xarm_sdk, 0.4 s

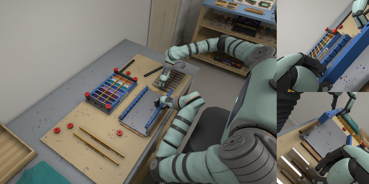R 438 -193 41, 0 0 -100, -1 100 0, 9, tips 13 28 104, 20 50 105, 5 50 105. L 357 3 97, 21 1 -98, -98 2 -21, 10, tips 15 -34 103, 22 -56 106, 6 -56 106. Base. Camera 196 530 784, 34 -59 -73, -84 -54 5
right.set_servo_cartesian([438.3, -193.3, 41.4, 180.0, 0.0, -179.6])
right.set_gripper_position(100)
right.move_thumb(13.1, 28.3, 103.7)
right.move_index(19.8, 50.3, 105.1)
right.move_middle(5.4, 50.5, 105.5)
left.set_servo_cartesian([356.7, 2.6, 96.7, -167.9, 0.7, -91.0])
left.set_gripper_position(102)
left.move_thumb(14.6, -34.0, 102.7)
left.move_index(21.5, -56.4, 105.5)
left.move_middle(5.7, -56.1, 105.5)
base.move(0.0, 0.0, 0.0)

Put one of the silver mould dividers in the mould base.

right.set_servo_cartesian([438.0, -194.0, 37.7, 180.0, 0.1, -179.6])
right.set_gripper_position(103)
right.move_thumb(12.2, 27.7, 103.8)
right.move_index(20.1, 51.6, 105.4)
right.move_middle(5.4, 49.2, 104.6)
left.set_servo_cartesian([356.6, 2.6, 97.4, -167.8, 0.7, -91.0])
left.set_gripper_position(0)
left.move_thumb(15.4, -44.7, 98.3)
left.move_index(20.1, -51.4, 105.0)
left.move_middle(5.4, -51.3, 103.9)
base.move(-0.1, -0.1, 0.0)
